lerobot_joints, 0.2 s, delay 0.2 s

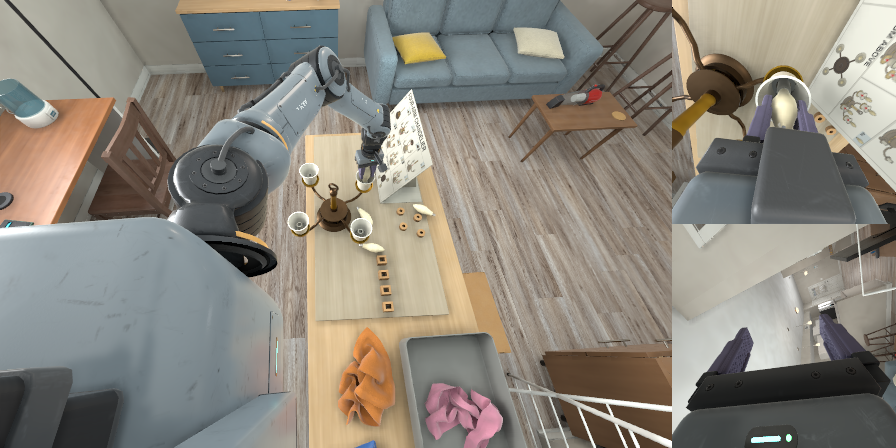R joints -20 138 -18 126 57 -50 26, 579 -395 1560, 98 -5 18, 18 24 -95, 94. L joints 74 69 -131 59 -36 20 -168, 343 682 987, 0 0 -100, 98 17 0, 34. Torso joints 689. Base. Head 85 63. Camera 166 62 1802, 4 44 -89, 100 -9 0
{"right_j1.pos": -19.9, "right_j2.pos": 138.4, "right_j3.pos": -17.6, "right_j4.pos": 126.2, "right_j5.pos": 57.0, "right_j6.pos": -49.9, "right_j7.pos": 26.2, "right_grip.pos": 100, "left_j1.pos": 74.2, "left_j2.pos": 69.3, "left_j3.pos": -131.3, "left_j4.pos": 59.1, "left_j5.pos": -36.3, "left_j6.pos": 20.0, "left_j7.pos": -167.8, "left_grip.pos": 36, "t1.pos": 689.0, "forward.pos": 0.0, "left.pos": 0.0, "turn_left.pos": 0.0, "pan.pos": 85.0, "tilt.pos": 63.5}

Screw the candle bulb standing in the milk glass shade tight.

{"right_j1.pos": -19.9, "right_j2.pos": 138.4, "right_j3.pos": -17.6, "right_j4.pos": 126.2, "right_j5.pos": 57.0, "right_j6.pos": -49.9, "right_j7.pos": 26.2, "right_grip.pos": 100, "left_j1.pos": 74.4, "left_j2.pos": 69.3, "left_j3.pos": -131.6, "left_j4.pos": 59.3, "left_j5.pos": -36.2, "left_j6.pos": 20.0, "left_j7.pos": -169.8, "left_grip.pos": 49, "t1.pos": 689.0, "forward.pos": -0.1, "left.pos": -0.1, "turn_left.pos": 0.0, "pan.pos": 84.9, "tilt.pos": 63.5}
